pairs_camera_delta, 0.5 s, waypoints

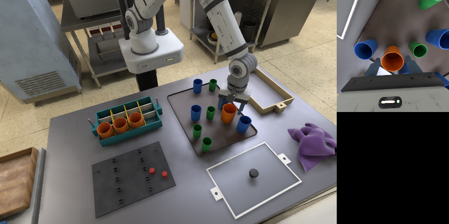R 267 -12 743, 7 64 76, -91 -27 32, 73. Base. Camera 649, -7 -64 -76

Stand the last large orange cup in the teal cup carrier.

position x=+0 y=+4 z=+5 rotation rx=-0.4 ry=+0.0 rz=+0.0 grip=-28 | base forward=+1 left=+0 turn_left=+0.0
